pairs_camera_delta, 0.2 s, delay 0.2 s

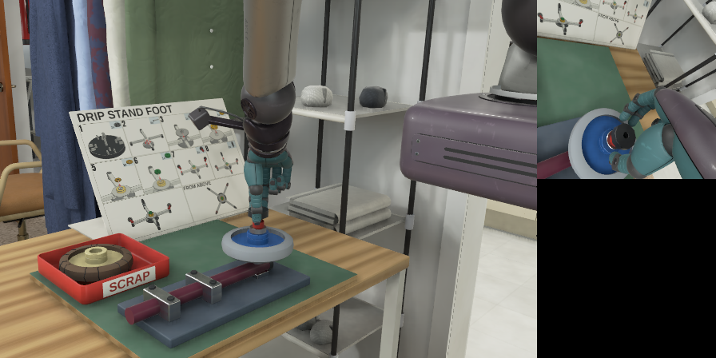R -18 53 940, -3 96 27, 3 -26 96, 45, tips 15 17 125, 24 76 125, 6 77 125, -10 40 66, -21 39 59. Camera 447, 3 -96 -26

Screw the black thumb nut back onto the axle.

position x=+2 y=-2 z=+1 rotation rx=+0.0 ry=+0.5 rz=+0.0 grip=-10 thumb thumb_x=+0 thumb_y=+6 thumb_z=+0 index index_x=+0 index_y=-4 index_z=+0 middle middle_x=+0 middle_y=-5 middle_z=+0 ring ring_x=+0 ring_y=+0 ring_z=+0 little little_x=+0 little_y=+0 little_z=+0
